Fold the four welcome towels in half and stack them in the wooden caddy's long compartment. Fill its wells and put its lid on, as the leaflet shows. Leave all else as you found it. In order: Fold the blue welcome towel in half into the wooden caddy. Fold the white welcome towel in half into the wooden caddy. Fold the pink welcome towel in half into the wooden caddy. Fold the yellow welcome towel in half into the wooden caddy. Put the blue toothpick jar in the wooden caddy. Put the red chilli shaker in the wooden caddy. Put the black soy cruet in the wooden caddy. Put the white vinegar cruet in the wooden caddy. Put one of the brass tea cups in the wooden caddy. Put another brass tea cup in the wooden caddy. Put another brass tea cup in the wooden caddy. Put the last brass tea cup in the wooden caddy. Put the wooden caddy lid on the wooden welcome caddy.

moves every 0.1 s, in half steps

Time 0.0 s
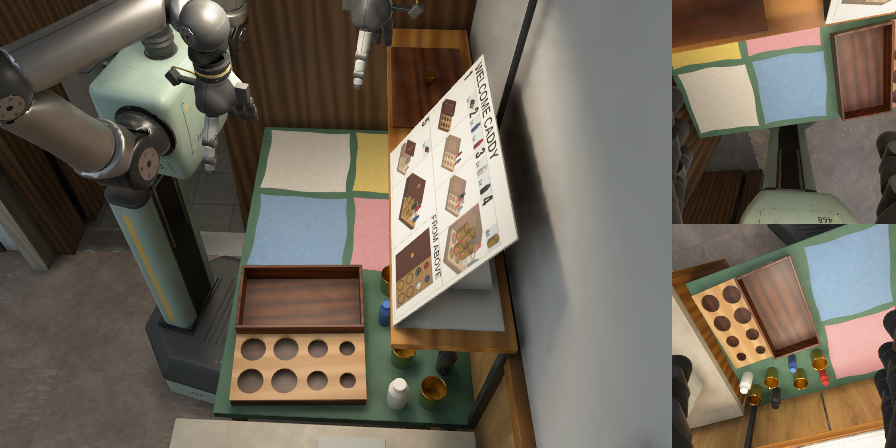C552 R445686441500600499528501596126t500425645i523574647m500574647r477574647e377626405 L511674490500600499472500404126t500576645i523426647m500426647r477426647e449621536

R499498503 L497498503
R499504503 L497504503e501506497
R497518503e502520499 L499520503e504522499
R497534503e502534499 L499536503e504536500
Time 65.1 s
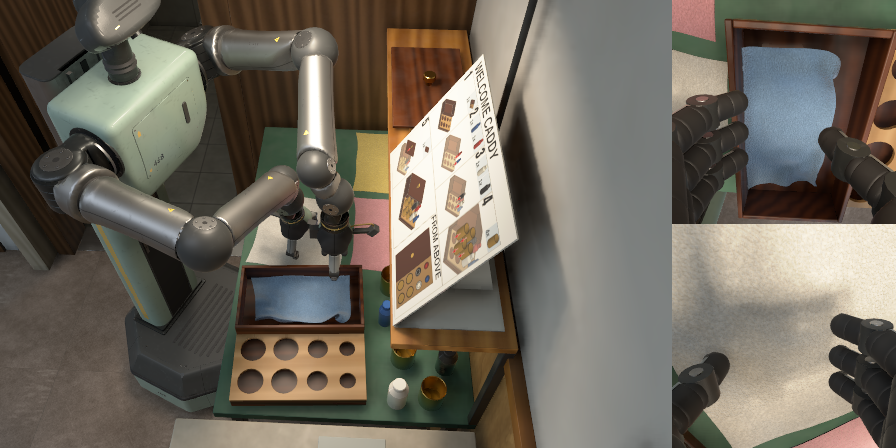C552 R470808477507597523527476593069t500452645i523540647m500539646r477540647e435707399 L495775437500600501499501400052t500535645i523465647m500466647r477465647e483682507

R482482504496496501500 L498506556500502500500t500506500
R481490507494496502500t500504500 L498510558500504500500
R479496512494496500500 L499512560
R475498520492494501500e514488527 L497512561500504500500
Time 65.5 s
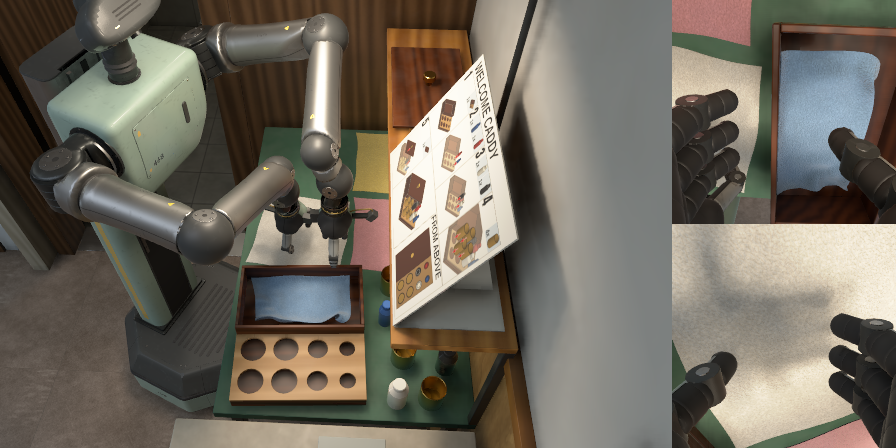C552 R466805478506598520524480595063t500458645i523540647m500539646r477540647e436705401 L495777450500600501497501400062t500541645i523461647m500461647r477461647e488682519

R471498526493494503500e516490532 L495514562500504500500
R469498531493496503500e517494534 L496518563500504500500
R468500534492496501500e517496540 L498522563502504499500
R466500534492494501500 L497522561502504499500
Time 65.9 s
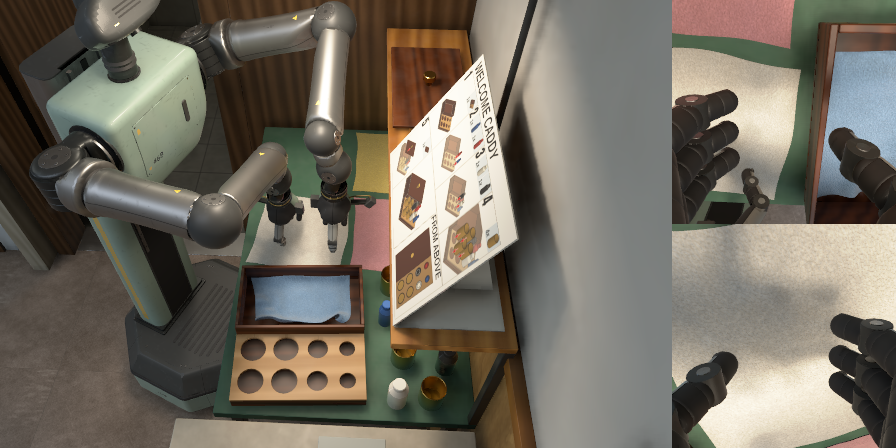C552 R460805484504599514521486597063t500458645i523540647m500539646r477540647e440703409 L494781463500600501494501400063t500541645i523461647m500460647r477461647e492682531

R467500536494494502500 L497524559
R468498535494494502500 L498526556500502500500
R468500534493494503500 L497528555500504500500
R471500532492496501500 L496530553500504500500
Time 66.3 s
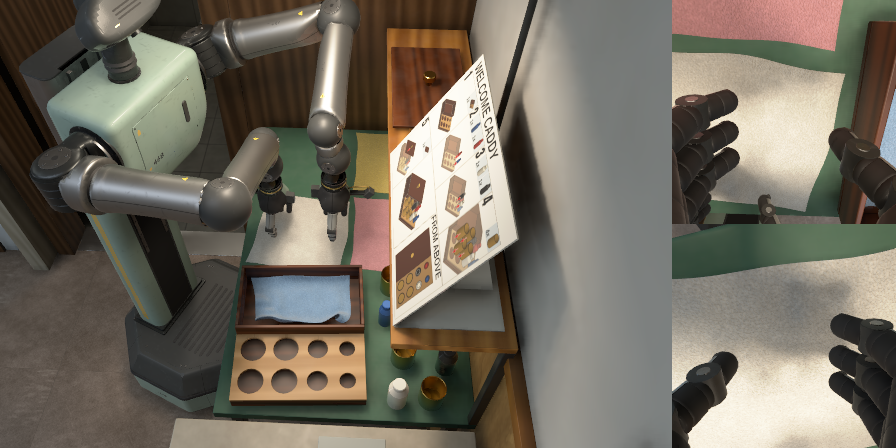C552 R453805491502600509516491598063t500458645i523540647m500539646r477540647e443703419 L494787476500600501492501400063t500541645i523461647m500460647r477461647e495685542

R476500526492496501500 L497532548502504499500e508514531
R481500522493494503500 L497532542502504499500e505510526
R486502514494494502500 L498534535
R492502507496496500500 L499536530500502500500
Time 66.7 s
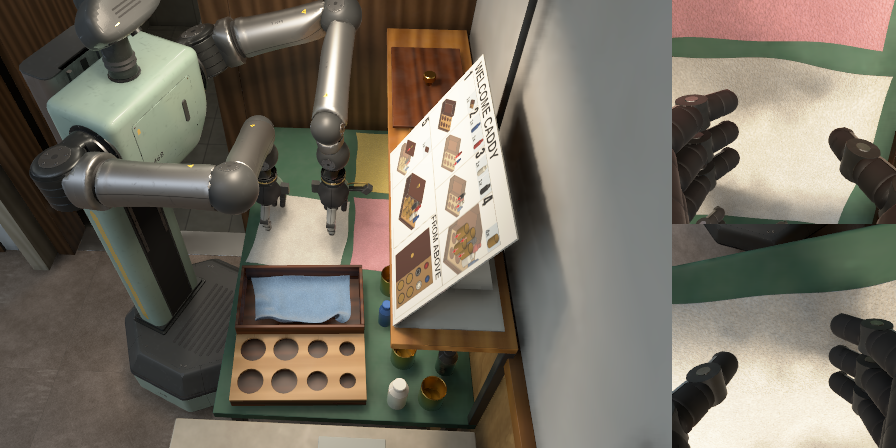C552 R449806496500600504513496599063t500458645i523540647m500539646r477540647e445702427 L494795485500600501489501401063t500541645i523461647m500460647r477461647e496688548

R495506504496498501500 L499540526500502500500
R496514501 L500546522
R497522499500500500500 L500548517
R499524498 L499546513
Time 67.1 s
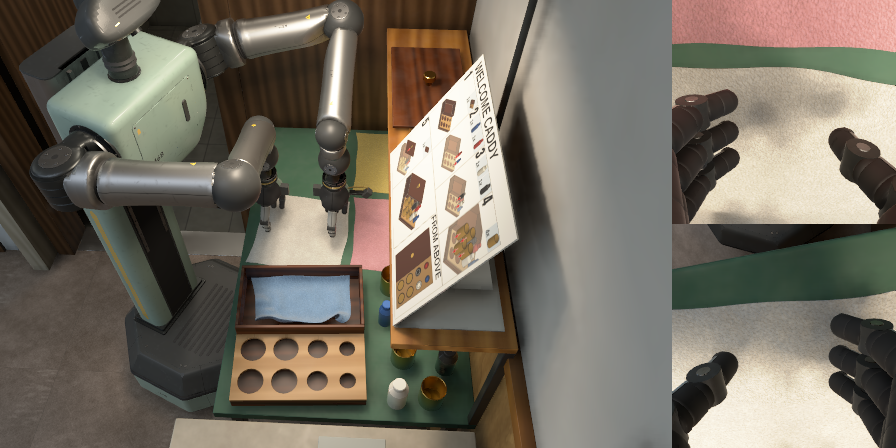C552 R449809497500600502512498599063t500458645i523540647m500539646r477540647e446704430 L494805491500600502488502401063t500541645i523461647m500460647r477461647e498694551

R497520499 L497538510
R496514500 L496530506
R497508499 L496516501
L498504501
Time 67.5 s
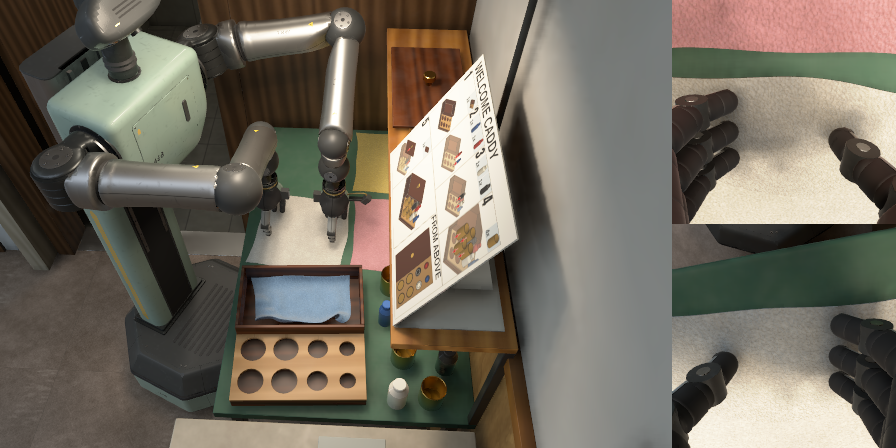C552 R449813497500600502512498599063t500458645i523540647m500539646r477540647e446707430 L494812492500600502488502401063t500541645i523461647m500460647r477461647e498698551

R497500499
L497498499
hold
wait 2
L499498496
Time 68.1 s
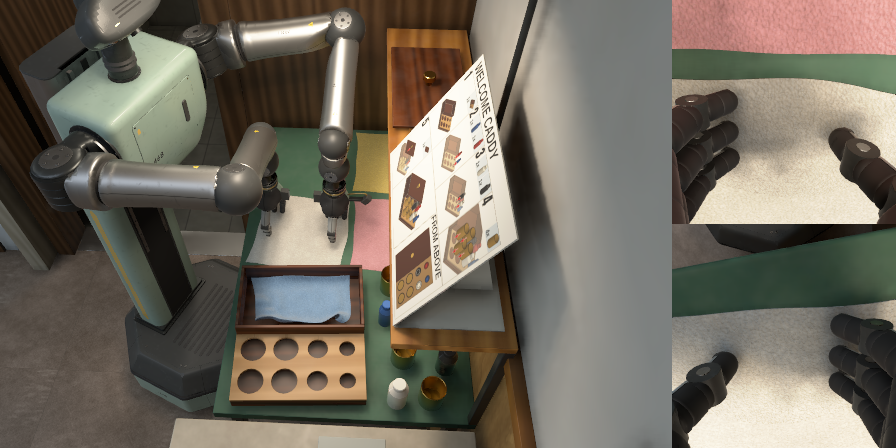C552 R449813497500600502512498599063t500458645i523540647m500539646r477540647e446707430 L494812492500600501488502401063t500541645i523461647m500460647r477461647e498699551

hold
hold
L497498499
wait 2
R497500499 L497500499
R497502499 L497502499
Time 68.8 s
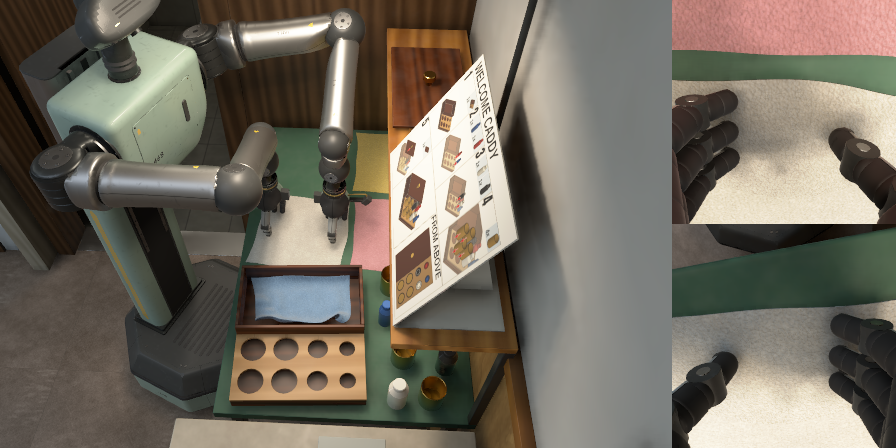C552 R449813497500600502512498599063t500458645i523540647m500539646r477540647e446707430 L494812492500600501488501401063t500541645i523461647m500460647r477461647e498699551

L497502499
R498502501 L498502501
R498504501 L498502501
L498504501
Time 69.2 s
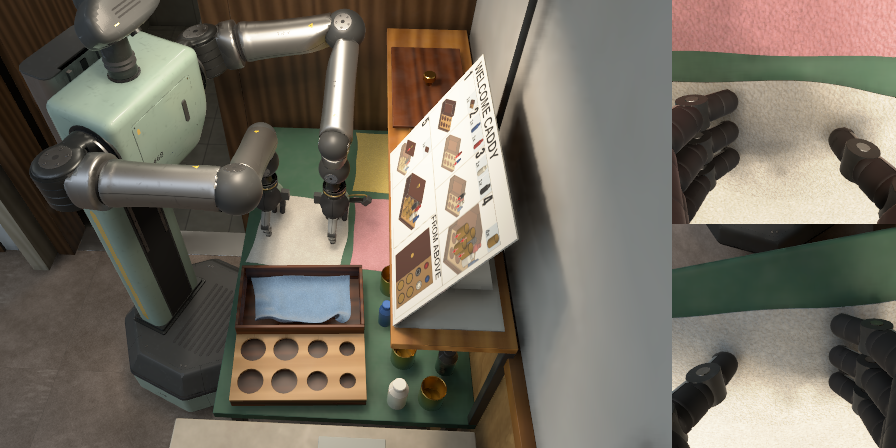C552 R449813497500600502512499599063t500458645i523540647m500539646r477540647e446707431 L494813492500600502488502401063t500541645i523461647m500461647r477461647e498699551

R497502499
Rt500501500
Li500499500
Rt500501500
Lm500499500
hold
Rt500501500
hold
Lr500499500
L498502501500500500500
R498504501500500500500
hold
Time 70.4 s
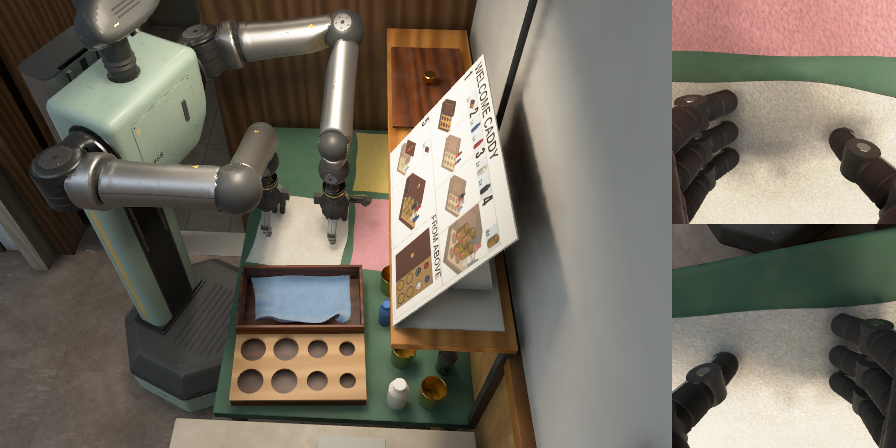C552 R449813497500600501512499599063t500458645i523540647m500539646r477540647e446707431 L494813491501600502488502401063t500541645i523461646m500460647r477460647e498699550

R498502501
Rt500502500 L498504501i500499501
Lt500501500
Lm500499500
L498502501t500501499
R497504499 L498502501500500500500
Li500498500
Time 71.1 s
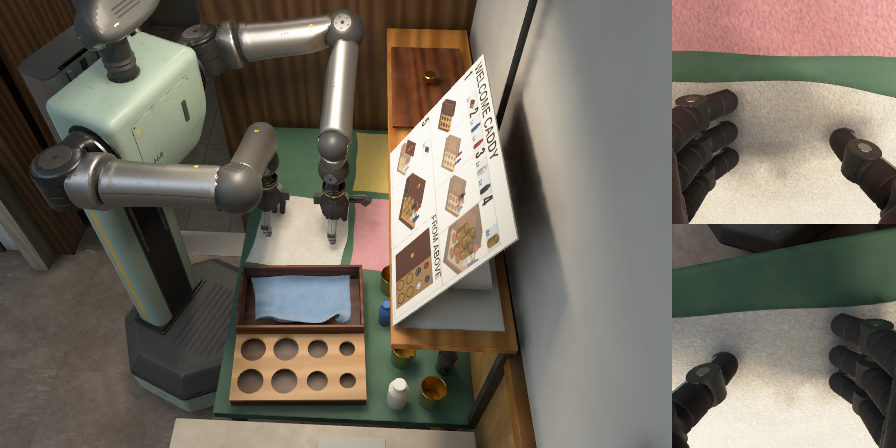C552 R449813497500600501512499599063t500458645i523540647m500539646r477540647e446707431 L494813491501600502488502401064t500542645i523461647m500460647r477460647e498699550

Lm500501500
Rt500502501i500499500 Lt500500501
hold
Rr500499500
R498504501
Rt500503500i500498500m500498500r500498500 Lt500498500i500501500m500502500r500502500
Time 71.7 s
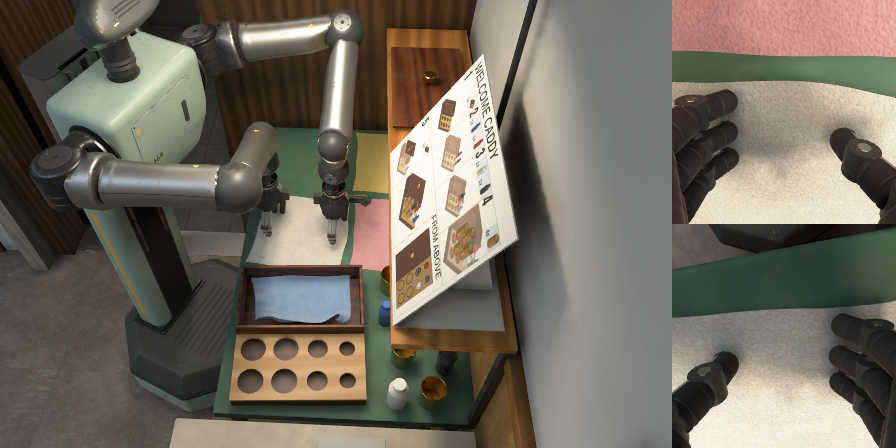C552 R449813497500600501512499599063t500459645i523540647m500539646r477540647e446707431 L494813491501600502488502401064t500542645i523461646m500460647r477460647e498699550

R498502501500500500500t500505500i500495500m500495500r500495500 Lt500495500i500505500m500505500r500505500
hold
Ri500495500m500495500r500495500 Lm500505500r500505500
Rt500505500i500495500m500495500r500495500 Lt500495500i500505500m500505500r500505500
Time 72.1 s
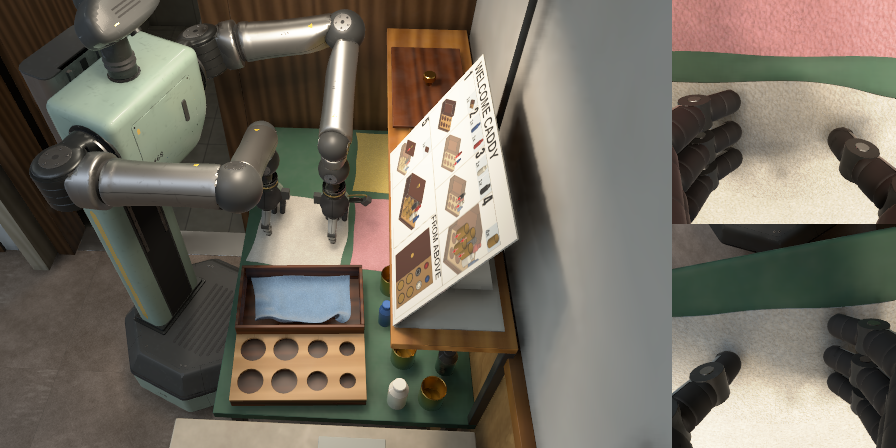C552 R449813497499600500512500599057t500460645i523537647m500535646r477538647e446707432 L494813492501600502488502401059t500540645i523463647m500463647r477463647e498699550

Ri500495500m500495500r500495500 Lt500495500i500505500m500505500r500505500
Rt500505499i500495500m500495500r500495500 Lt500495500i500505500m500505500r500505500
Rt500505499i500495500m500495500r500495500 Lt500495500i500505500m500505500r500505500
Rt500505500i500495500m500495500r500495500 Lt500495500i500505500m500505500r500505500
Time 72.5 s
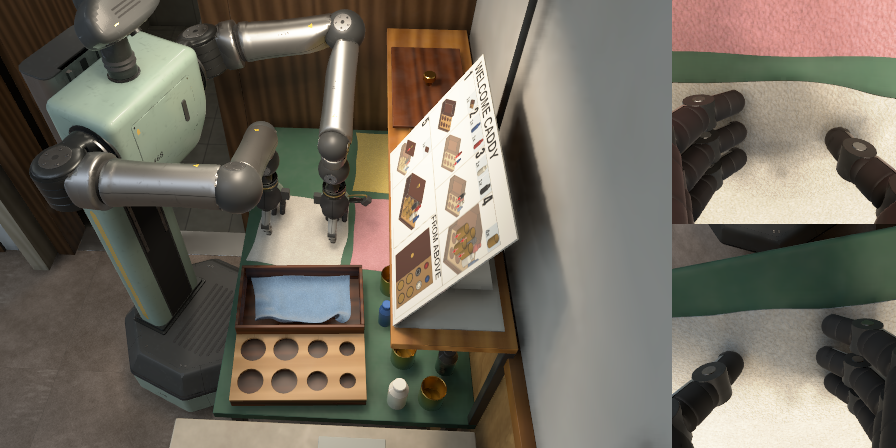C552 R449813497500600501512499599049t500463645i523534647m500529647r477536647e446707432 L494813492501600502488502401054t500538645i523466647m500467647r477467647e498699550

Rt500505500i500495500m500495500r500495500 Lt500495500i500505500m500505500r500505500
Rt500505500i500494500m500495500r500495500 Lt500494500i500505500m500506500r500505500
Rt500505500i500494500m500495500r500495500 Li500505500m500506500r500506500
Rt500505500i500494500m500495500r500495500 L496502500t500494500i500505500m500506500
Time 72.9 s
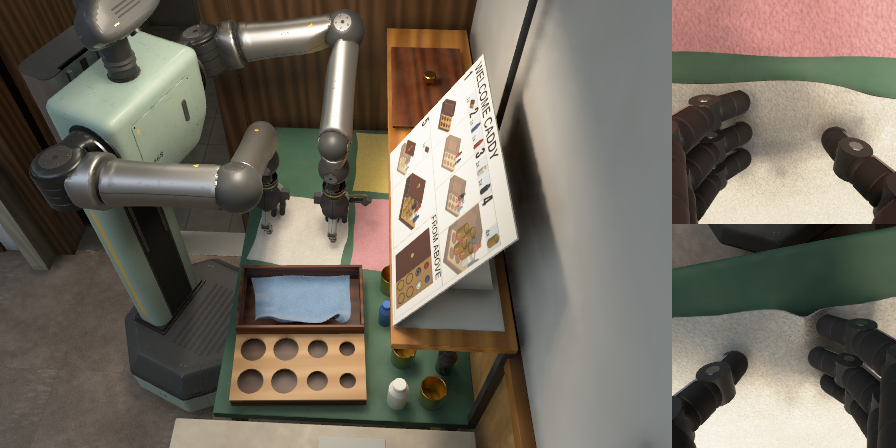C552 R449813497500600501512499599040t500466645i523530647m500524646r477533647e446707431 L494813492501600502488502401047t500535646i523469647m500471647r477470647e498699550

Rt500505500i500494500m500495500r500494500 Li500505500m500506500r500506500
Rt500506499i500494499m500495500 Lt500494500i500505500m500506500r500506500
Ri500493499m500495500r500494499 L497502499t500494499i500506499m500507499r500506499
Rt500506499m500495500r500494499 Lt500493499r500507499
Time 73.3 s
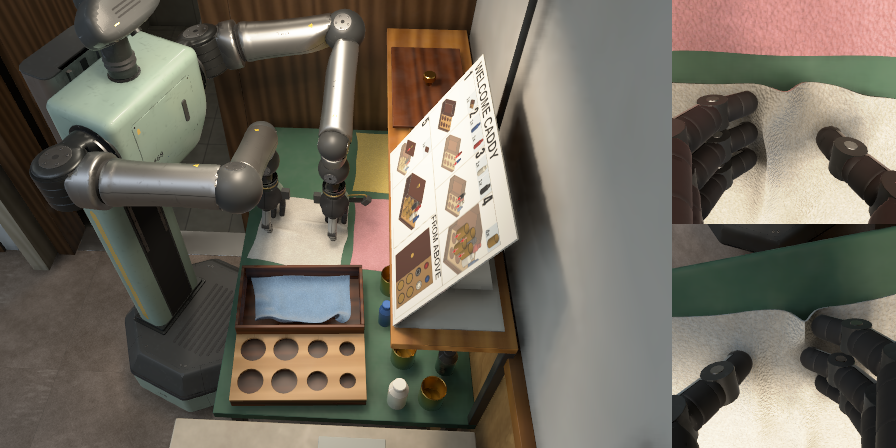C552 R449813497500600501512499599032t500469645i523526647m500518647r477529647e446707431 L494813492501600502488502401039t500531646i523474647m500475647r477474647e498699550

Rt500505500i500494500m500495500r500494500 Lt500494499i500505499m500507499
Ri500495500m500495500 Lt500494500i500504500r500505500
Rt500505500i500495500m500495500r500495500 Li500504501m500505500r500505500
Rt500505500i500494500m500495500r500494500 Lt500495500i500504501m500505500
